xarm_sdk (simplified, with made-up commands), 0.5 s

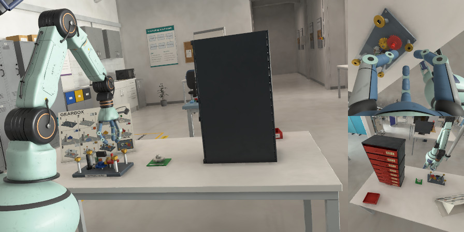R 380 139 165, 0 0 -100, -79 -61 0, 40, tips 0 -28 146, 24 14 147, -24 14 147. Base. Camera -524 -1008 472, 75 64 -16, 63 -77 -12
arm.set_servo_cartesian([380.4, 138.9, 165.4, 179.9, -0.2, -52.6])
arm.set_gripper_position(237)
arm.move_thumb(0.0, -27.8, 146.4)
arm.move_index(24.1, 13.9, 146.5)
arm.move_middle(-24.1, 13.9, 146.5)
base.move(0.0, 0.0, 0.0)

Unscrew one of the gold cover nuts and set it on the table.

arm.set_servo_cartesian([373.6, 132.0, 119.0, 179.9, -0.2, -52.5])
arm.move_thumb(0.0, -27.6, 146.3)
arm.move_index(24.5, 13.7, 146.8)
arm.move_middle(-24.6, 13.7, 146.8)
base.move(-0.1, -0.1, 0.0)
